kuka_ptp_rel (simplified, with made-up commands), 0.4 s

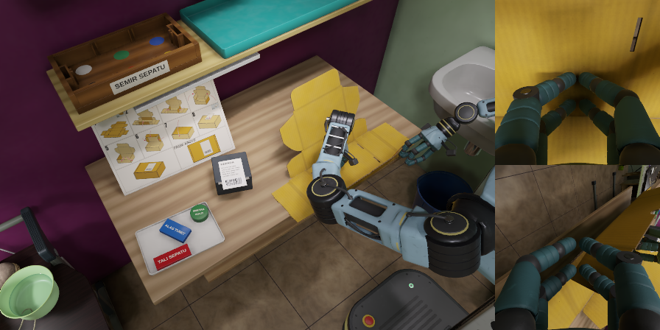R joints 49 76 -86 115 115 -28 -67, 392 -169 791, 21 71 -67, 18 64 74, 3, tips 19 -9 131, 19 10 131, -19 9 131, -19 -9 131. L joints 65 16 -80 72 65 -84 -35, 519 56 778, 3 0 -100, 0 100 0, 2, tips 19 9 131, 19 -9 131, -19 -9 131, -19 10 131. Torso joints 659. Base. Camera -1 688 1786, 54 -32 -78, -56 -82 -5

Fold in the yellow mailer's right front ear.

R: PTP_REL {A1 6.60, A2 -14.09, A3 0.83, A4 -15.56, A5 5.79, A6 -14.98, A7 -9.64}
L: PTP_REL {A1 -0.03, A2 0.05, A3 -0.01, A4 0.06, A5 -0.02, A6 0.03, A7 0.01}
L: GRIP(15.1)
